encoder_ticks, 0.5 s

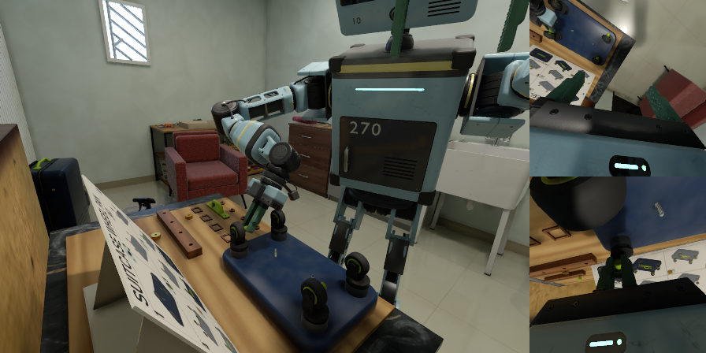R joints 88 47 -100 122 -151 83 -77, 469 -228 112, 55 -17 -82, 31 95 0, 12. L joints 130 22 -76 79 107 -115 63, 485 117 513, 0 0 -100, 0 100 0, 110. Torso joints 468. Base. Camera 927 125 439, -79 -53 -31, -56 83 3
3046,2585,912,3431,333,2990,1174,12,3531,2298,1183,2943,3268,743,2767,110,468,0,0,2048

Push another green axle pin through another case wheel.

3048,2586,913,3424,336,2983,1168,0,3531,2297,1182,2942,3268,743,2767,110,468,0,0,2048
